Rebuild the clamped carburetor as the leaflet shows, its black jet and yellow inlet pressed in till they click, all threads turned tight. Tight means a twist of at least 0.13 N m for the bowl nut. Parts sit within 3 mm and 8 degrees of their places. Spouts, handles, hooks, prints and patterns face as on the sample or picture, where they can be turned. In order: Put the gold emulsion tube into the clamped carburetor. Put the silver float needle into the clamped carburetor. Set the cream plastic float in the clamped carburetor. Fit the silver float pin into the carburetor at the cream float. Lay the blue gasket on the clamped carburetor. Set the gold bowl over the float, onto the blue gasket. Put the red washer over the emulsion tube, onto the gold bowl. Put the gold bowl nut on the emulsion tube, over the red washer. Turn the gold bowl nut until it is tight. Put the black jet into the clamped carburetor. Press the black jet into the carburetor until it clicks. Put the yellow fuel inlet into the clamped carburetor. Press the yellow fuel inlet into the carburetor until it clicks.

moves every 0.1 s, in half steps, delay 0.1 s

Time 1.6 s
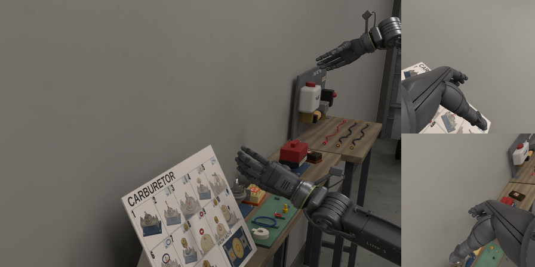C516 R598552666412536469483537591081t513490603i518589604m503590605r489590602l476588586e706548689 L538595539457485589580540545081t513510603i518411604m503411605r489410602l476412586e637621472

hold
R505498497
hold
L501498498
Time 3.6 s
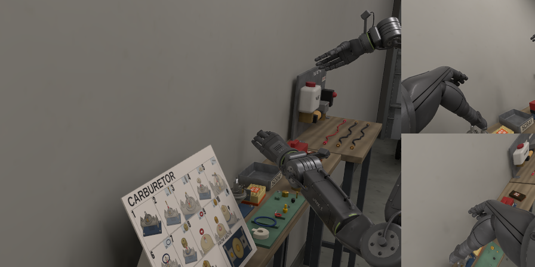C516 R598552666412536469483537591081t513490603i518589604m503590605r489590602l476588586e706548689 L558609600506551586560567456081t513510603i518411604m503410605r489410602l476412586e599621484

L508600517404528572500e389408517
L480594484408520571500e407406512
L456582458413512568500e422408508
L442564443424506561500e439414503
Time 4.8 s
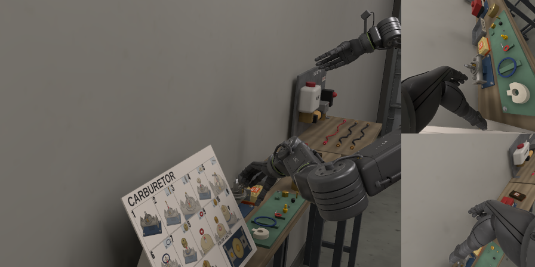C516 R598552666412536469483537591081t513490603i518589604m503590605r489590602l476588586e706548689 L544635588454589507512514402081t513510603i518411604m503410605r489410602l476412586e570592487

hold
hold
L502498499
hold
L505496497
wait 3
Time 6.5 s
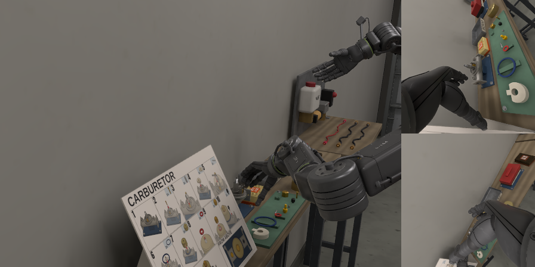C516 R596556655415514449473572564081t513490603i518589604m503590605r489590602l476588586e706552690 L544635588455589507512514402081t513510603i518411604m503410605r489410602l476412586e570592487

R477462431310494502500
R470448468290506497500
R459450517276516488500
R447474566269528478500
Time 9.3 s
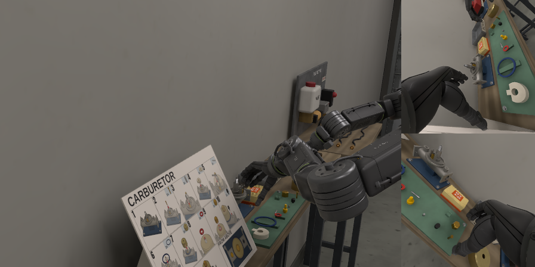C516 R587647661500600500406500534061t513502605i518575606m503576605r490576602l477578590e673591692 L544635588455589507512514402081t513510603i518411604m503410605r489410602l476412586e570592487

R502510499t500512500i500489500m500488500r500488500l500487500
R502510499t500511500i500488500m500488500r500488500l500488500
R502510499t500510500i500494500m500495500r500495500l500494500
R502510499t500503500i500495500m500495500r500495500l500495500
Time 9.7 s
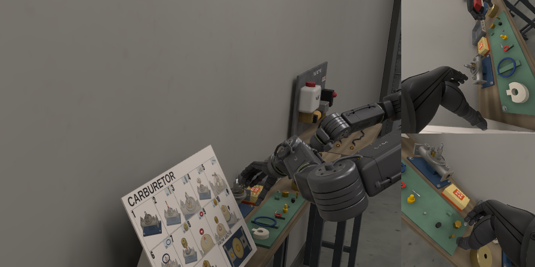C516 R587648661500600500406500534031t513517605i518561606m503561605r490561602l477563592e673592692 L544635588455589507512514402081t513510603i518411604m503410605r489410602l476412586e570592487

R502510499t500503500
R502510499t500502499i500496499r500498500
R502510499t500501500i500499500
R502510499t500501500
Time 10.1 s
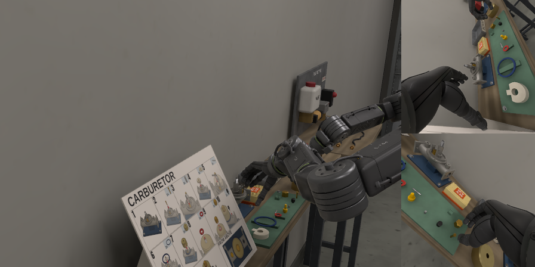C516 R587651661500600500406500534020t513523604i518555605m503556605r490556602l477558592e673593692 L544635588455589507512514402081t513510603i518411604m503410605r489410602l476412586e570592487

R502510499i500501500
R502510499
R502510499
R502510499
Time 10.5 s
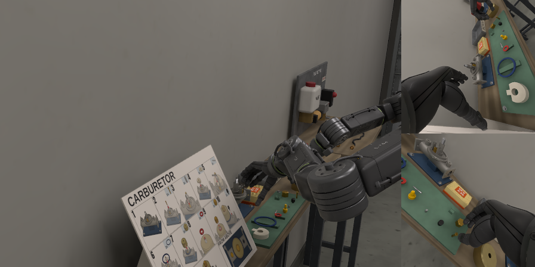C516 R587652661500600500406500534020t513523605i518556605m503556605r490556602l477558592e673594691 L544635588455589507512514402081t513510603i518411604m503410605r489410602l476412586e570592487

R502512499
R502512499
R502512499
R503510497
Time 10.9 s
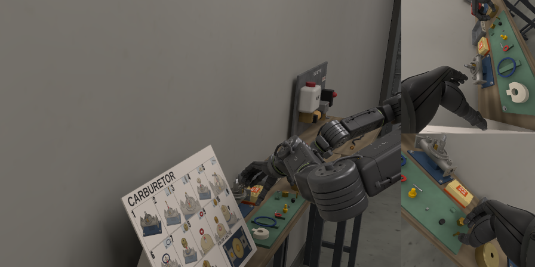C516 R587654661500600500406500534020t513523605i518556605m503556605r490556602l477558592e673594691 L544635588455589507512514402081t513510603i518411604m503410605r489410602l476412586e570592487

R503510497
R502510499
R502510499
R502512499
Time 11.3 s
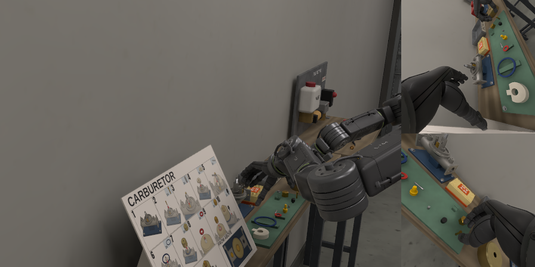C516 R588656661500600500406500534020t513523605i518556605m503556605r490556602l477558592e673595691 L544635588455589507512514402081t513510603i518411604m503410605r489410602l476412586e570592487

R504514499
R504518499
R502518499
R501514498
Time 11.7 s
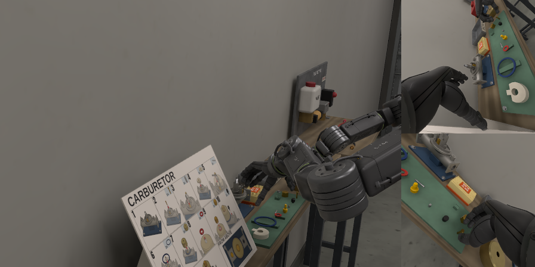C516 R588659661500600500406500534020t513523605i518556605m503556605r490556602l477558592e673597690 L544635588455589507512514402081t513510603i518411604m503410605r489410602l476412586e570592487

R500510500
hold
hold
hold
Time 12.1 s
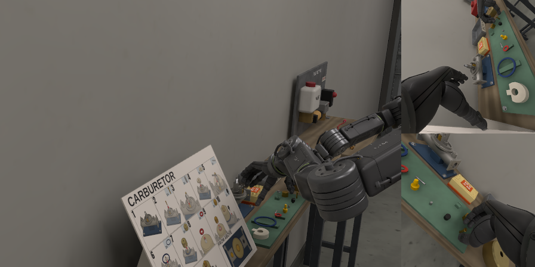C516 R588661661500600500406500534020t513523605i518556605m503556605r490556602l477558592e673597690 L544635588455589507512514402081t513510603i518411604m503410605r489410602l476412586e570592487

R502498499t500505500i500495500m500495500r500495500l500495500
hold
Rt500505500i500495500m500494500r500494500l500495500
Rt500505500i500495500m500494500r500494500l500495500
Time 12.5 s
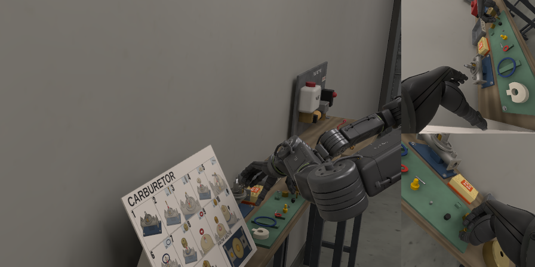C516 R588661661500600500406500534012t513527605i518551605m503552605r490552602l477554592e673597690 L544635588455589507512514402081t513510603i518411604m503410605r489410602l476412586e570592487

Rt500505500i500495500m500494500r500494500l500495500
Rt500505500i500495500m500494500r500494500l500495500
Rt500505500i500494500m500495500r500495500l500495500
Rt500503499i500498499m500499499r500495500l500493500
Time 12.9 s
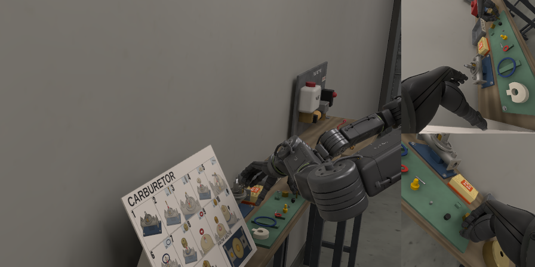C516 R588661661500600500406500534002t513531605i518546606m503545606r489545603l477548592e673597690 L544635588455589507512514402081t513510603i518411604m503410605r489410602l476412586e570592487

hold
Rt500503498
hold
hold
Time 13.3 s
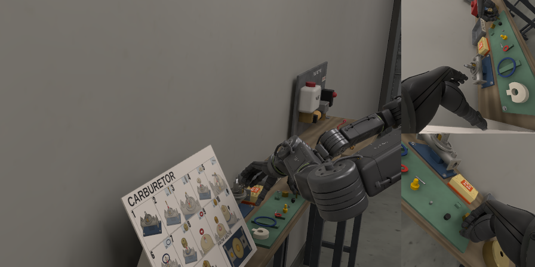C516 R588661661500600500406500534001t513532604i518546605m503546605r489540603l477542592e673597690 L544635588455589507512514402081t513510603i518411604m503410605r489410602l476412586e570592487

hold
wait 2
R503498497
hold
hold
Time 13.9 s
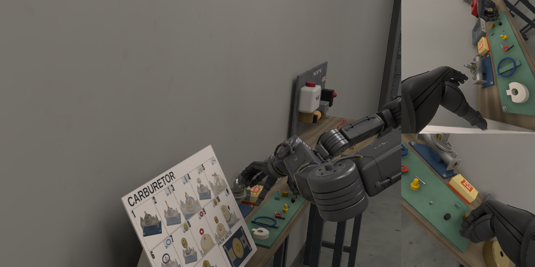C516 R588661661500600500406500534001t513532604i518546605m503546605r489540603l477541592e673597690 L544635588455589507512514402081t513510603i518411604m503410605r489410602l476412586e570592487

hold
hold
Li499500500m500504500r500501500
Li498500500m500524497r500515501l500505502
Li496500500m501545480r500540492l502528506
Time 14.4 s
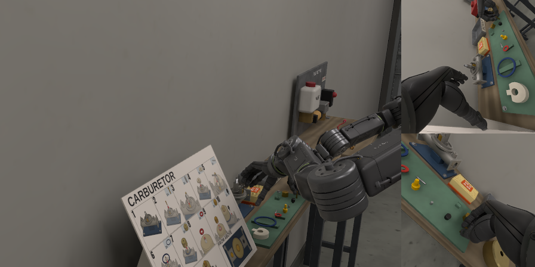C516 R588661660500600500406500534001t513532604i518546605m503546605r489540603l477541592e673597690 L544635588455589507512514402081t513510603i517411604m503414605r489411602l476412586e570592487

Li496500500m501544466r502552467l506550491
Lm501525463r502537454l506547466
Lm500508478r502514468l502524462
Lm501502491l501504477
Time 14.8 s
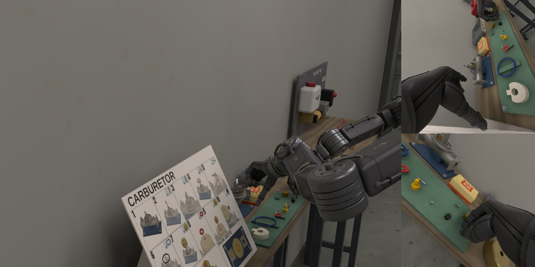C516 R588661660500600500406500534001t513532604i518546605m503546605r489540603l477541592e673597690 L544635588455589507512514402061t513511603i513412604m505463568r491467564l481468566e570592487

Lm501501497r500500498l501498491
Lt500498501i500502501r500499496
R502496499 Lt500493501i500507499m500500499
R502492499 Lt500490499i500512494r500500498l500500499
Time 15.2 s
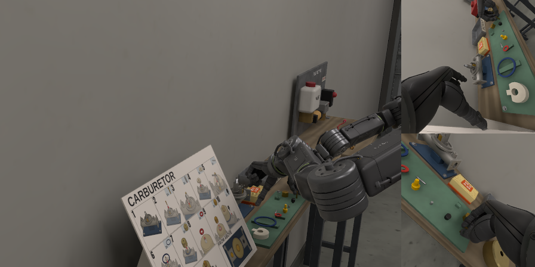C516 R588661660500600500406500534001t513532604i518546605m503546605r489540603l477541592e673597690 L544635588455589507512514402058t513510604i513414605m506464563r492466557l482467551e570592487

R501480498500498500500 Lt500488494i500513488
R499468498 Li500511488
R493448494501492502500e493474510 Li501510493
R484428489501488502500 Lt496505494i501510497
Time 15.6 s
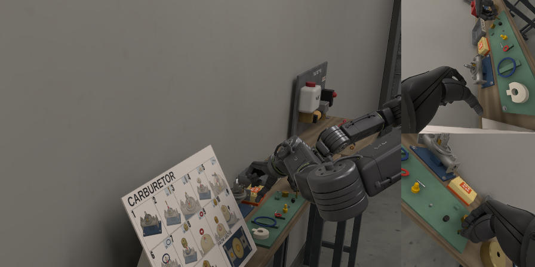C516 R588657660500600500406500533001t513532604i518546605m503546605r489540603l477541592e673596690 L544635588455589507512514402030t516491604i513432593m505464562r492466556l482467550e570592487

R466412475501484502500 Lt499504489i501510499
R444406463502482501500 Lt499500488i501510500
R422412448501480502500 Lt500491491i500505500
R406426437501478502500 Lt501489495i501504500
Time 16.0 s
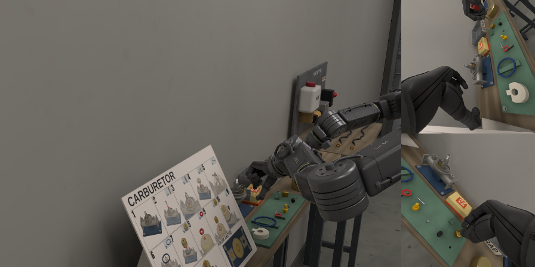C516 R581644656499600501403499525001t513532604i518546605m503546605r489540603l477541592e669592692 L544635588455589507513514402026t513493594i514444592m505464562r492466556l482467550e570592487

R394440427501478502500 Lt501489498i500502500
R389452423501478502500 Lt501490499
R385458422503478503500e377500449 Lt501493500
R385460422503478503500e381490444 Lt500497499i501507498m500500499r500500499l500500499
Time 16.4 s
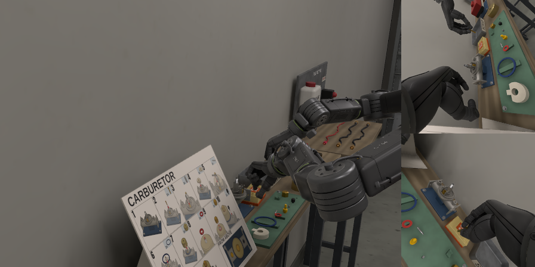C516 R561633644498600502401498511001t513532604i518546605m503546605r489540603l477541592e646593685 L544635588455589507513514402010t514478590i515446592m505464562r492466556l482467550e570592487

R387464423503478505500e387488437 Lt500502500i500501500m500499500l500501500
R392468427501478504500e398486435 Lt500498500l500500501
R406480437501480504500e416488440 Lt501493498i501504498m500500499l500500499
R425492449501482504500 Lt500499500i500499500m500501500l500499500
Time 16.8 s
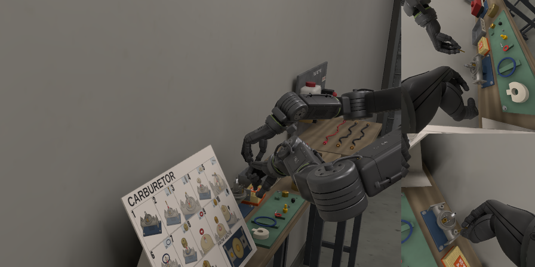C516 R543628632497600502400497498001t513532604i518546605m503546605r489540603l477541592e629591675 L544635588455589507513514402006t514475590i515449591m505463562r492466555l482467550e570592487

R449502466501486504500t500502500m500498499 Lt500499501m500500501
R471506479501490502500 Lt500501501m500500501r500500501l500500501
R486506490501494502500
hold
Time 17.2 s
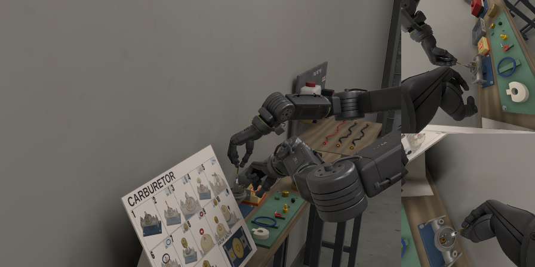C516 R535629627495600503400496491001t513532605i518546605m503545605r489540603l477541592e623590670 L544635588455589507513514402006t514474590i515447591m505463562r492467556l482467550e570592487

hold
hold
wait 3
R505498504
L503500503
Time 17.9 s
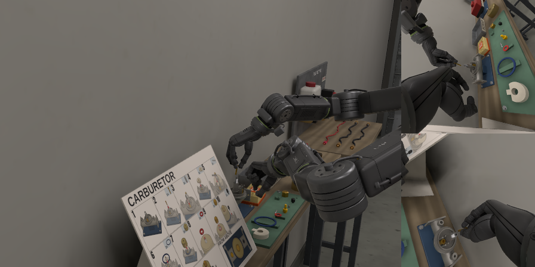C516 R535629627495600503401495491001t513532605i518546605m503545605r489540603l477541592e623590670 L544635588455589507513514402007t514475590i515447591m505463562r492467556l482467550e570592487

hold
hold
hold
L502498499
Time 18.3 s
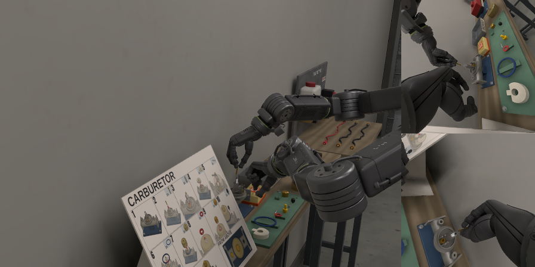C516 R535629627495600503401495491001t513532605i518546605m503545605r489540603l477541592e624590670 L544635588455589507513514402007t514475590i515447591m505463562r492467556l482467550e570592488

hold
R502500499
R502502499503500497500
R501504498505500491500
R500508500508500486500
R500510500511500484500
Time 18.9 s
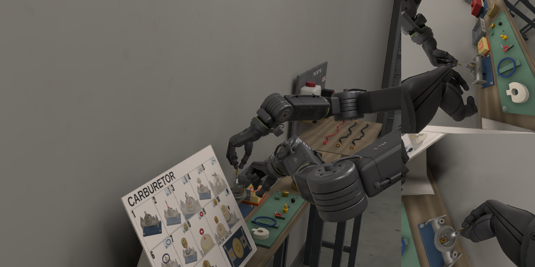C516 R535630627499600505400499491001t513532605i518546605m503545605r489540603l477541592e622590669 L544635588455589507513514402007t514475590i515447591m505463562r492467556l482467550e570592487

R501512498510500486500
R501512498507500490500
R502512501
R502512501
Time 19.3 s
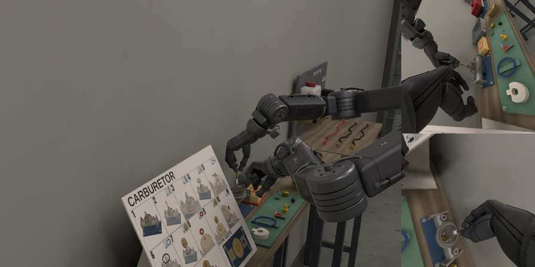C516 R535632627505599510401506491001t513532605i518546605m503545605r489540603l477541592e620589667 L544635588455589507513514402007t514475590i515447591m505463562r492467556l482467550e570592487

R504514501
R504516501t500502499r500502500l500502500
R504516501i500499500
R502514501
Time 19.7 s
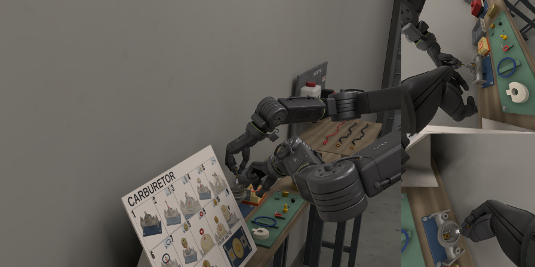C516 R535635627506599510401507491000t513534604i518545605m503544605r489541603l477542592e619590666 L544635588455589507512514402007t514475590i515447591m505463562r492467556l482467550e570592487

R502510501
hold
R504504501
hold
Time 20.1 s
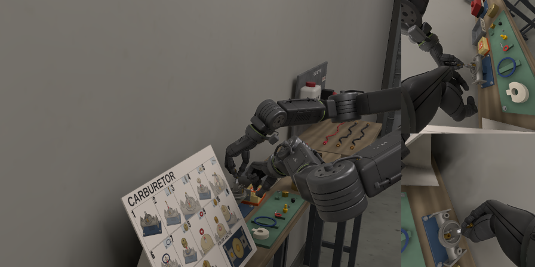C516 R535636627506599510401507491000t513534604i518545605m503544605r489542603l477543592e620591665 L544635588455589507513514402007t514475590i515447591m505463562r492467556l482467550e570592487

hold
hold
hold
Rt500498500i500502500m500502500r500502500l500503500
Rt500494501i500506501m500506501r500508500l499506500
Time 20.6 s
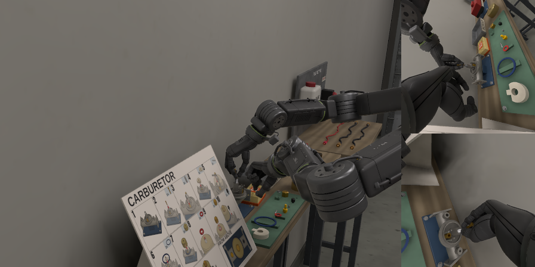C516 R535637627506599510401507491000t513534604i518545605m503544605r489542603l477543592e620591665 L544635588455589507512514402007t514475590i515447591m505463562r492467556l482467550e570592487

Rt500491501i500508500m500509501r500510500l500511500
Ri500507500m500508501r500508499
Rm500505500r500506500l501507500
Rr500503500
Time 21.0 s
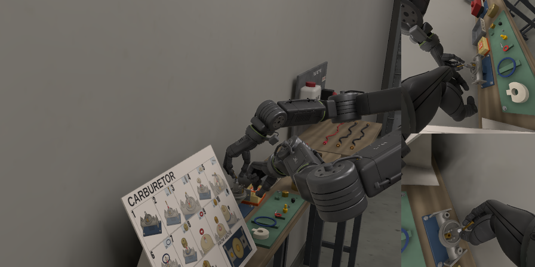C516 R535637627506599510401507491013t513527604i518552605m503552605r489552602l476553592e620591665 L544635588455589507512514402007t514475590i515447591m505463562r492467556l482467550e570592487

hold
hold
hold
hold
L508500509
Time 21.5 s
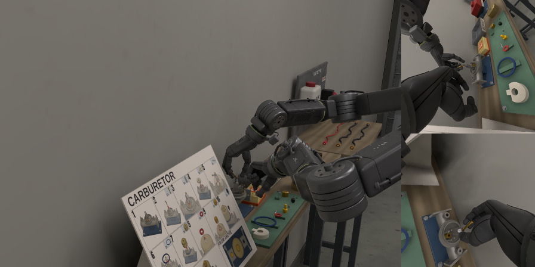C516 R535637627506599510401507491017t513525605i518554605m503554605r489554602l477556592e620591665 L544635588455589507512514402007t514475590i515447591m505463562r492467556l482467550e570592487

L513502519499500498500
L526506539498500493500
R502496501 L539510559499500489500
R504488501 L555514583500500485500e478530583
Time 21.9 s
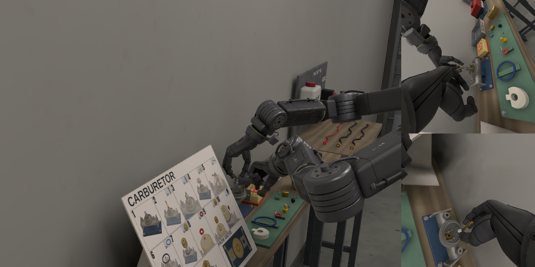C516 R535637627506599510401507491017t513525605i518554605m503554605r489554602l477556592e620591665 L547636593457590506513513402007t514475590i515447591m505463562r492467556l482467550e569595492

R505476504501498502500 L565518598499500483500
R517462513503494503500 L570520608499500481500
R531452528507490506500t499498500i500502500m500502500r500502500l500502500 L573520611499500481500
R552452551510484509500t499492500i500507500m500507500r500508500l500507500 L575520614499500481500
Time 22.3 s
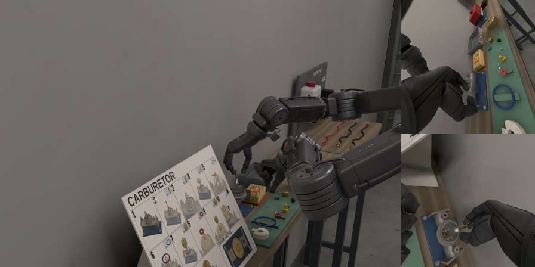C516 R537632629504599512401505489017t513525605i518555605m503555605r489555602l477557592e621589668 L558640610467594506514511402007t514475590i515447591m505463562r492467556l482467550e566601510

R573462572511480512500t500487500i500512500m500512500r500511500l500511500 L577520614499500481500
R589480589513478514500t500483500i500516500m500516500r500512500l500516500e599484588 L575526612499500481500
R600494600514476515500t500482500i500517500m500517500r500515500l500516498 L573532607499500481500
R605504604515474513500t500483500i500517500m500517500r500517500l500514496 L563542596499500481500e526524602
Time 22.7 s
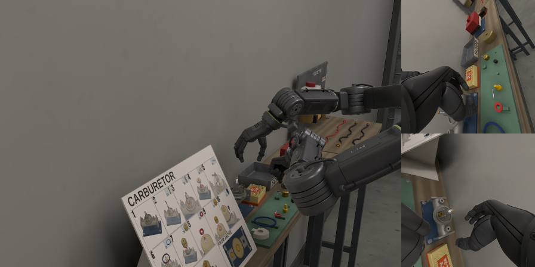C516 R547627640496598518402500479047t513510605i518569606m503569605r489567602l477573592e631587678 L568644626476597505516509402007t514475590i515447591m505463562r492467556l482467550e567606525

R607510604515474513500m500511500r500514500 L553552580499500481500
R605512604515476513500 L539556557499500483500
R603512603515476513500 L527554537500500485500
R602512599515476513500 L515542519501500488500
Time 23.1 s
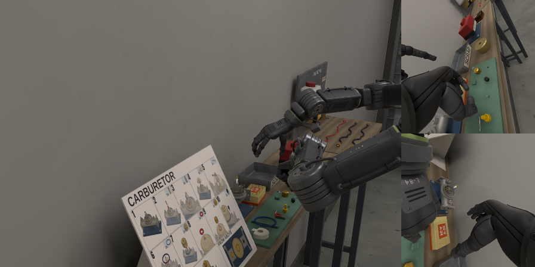C516 R566629660483595525407494463075t513496605i518583605m503583606r489584603l477583588e660584693 L578653640488599504516506402007t514475590i515447591m505463562r492467556l482467550e573611541

R597510595514476515500 L506530508501500490500
R586510584514476515500 L502516501
R571508569513478512500
R550506548510482509500
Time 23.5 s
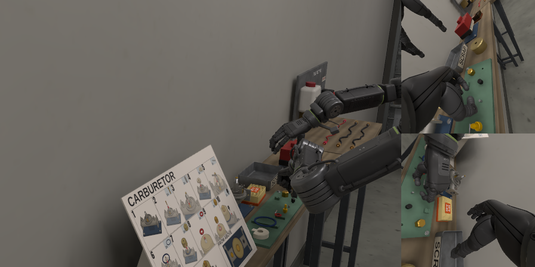C516 R580631675472591530414490450075t513496605i518583605m503583606r489584602l477583588e681578696 L579657641492600504517505402007t514475590i515447591m505463562r492467556l482467550e574612542

R533504531507488506500
R518500516505494504500
hold
hold
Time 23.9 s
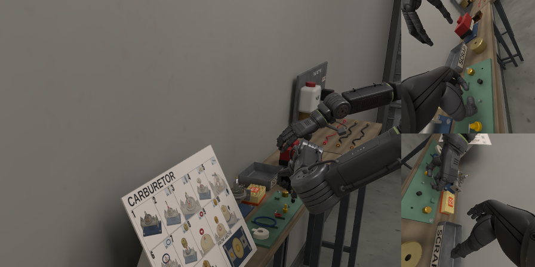C516 R584631679468589531417489445075t513496605i518583605m503583606r489584602l477583588e686576695 L579657641492600504517505402007t514475590i515447591m505463562r492467556l482467550e574612542

hold
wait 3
R500498494 L499500496
R498500491
hold
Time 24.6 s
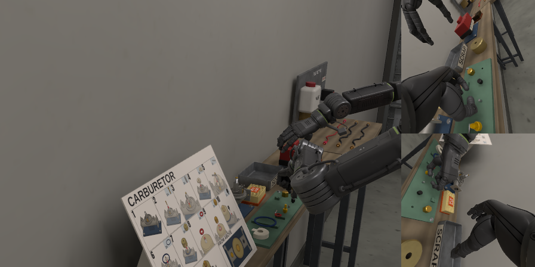C516 R584631679468589531417489445075t513496605i518583605m503583606r489584602l477583588e687575695 L578657641492600504517505402007t514475590i515447591m505463562r492467556l482467550e574612542

hold
L501498496
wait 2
L501504496
L501512496
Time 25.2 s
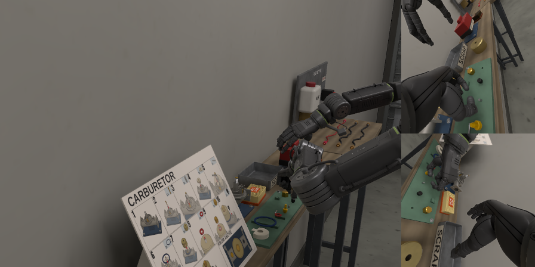C516 R584631679468589531417489445075t513496605i518583605m503583606r489584602l477583588e686576695 L578657641492600504517505402007t514475590i515447591m505463562r492467556l482467550e574612542

L501526498
L501536498
L501540498
L501536496
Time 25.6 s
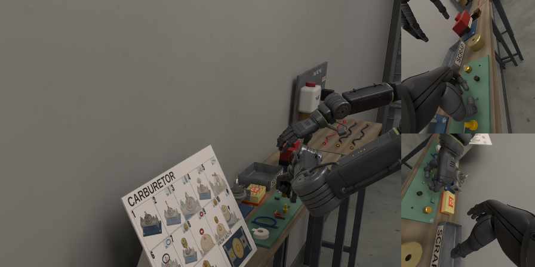C516 R584631679468589531417489445075t513496605i518583605m503583606r489584602l477583588e686576695 L578662641492600504517505402007t514475590i515447591m505463562r492467556l482467550e575613542

L501526496
L501516496
L501506498
hold
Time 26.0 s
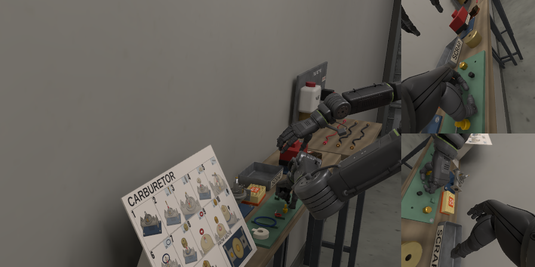C516 R584631679468589531417489445075t513496605i518583605m503583606r489584602l477583588e686576695 L578666641492600504517505402007t514475590i515447591m505463562r492467556l482467550e577615542

hold
Lt500497500i500502500
Lt500495500i500504500
Li500504500
Lt500497500i500505500
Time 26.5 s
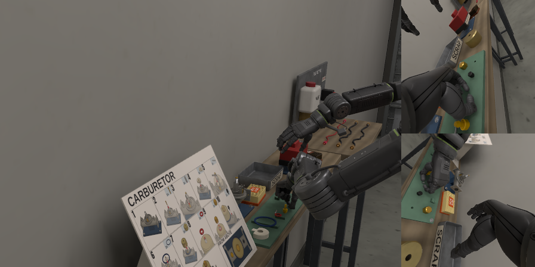C516 R584631679468589531417489445075t513496605i518583605m503583606r489584602l477583588e686576695 L578666641492600504517505402002t514471590i515450591m505464562r492467556l482467550e577615542

Lt500498500i500505500
Lt500498500i501505500
Lt500497500i501505500
Lt500500499i500501499m500500499r500500499l501500499
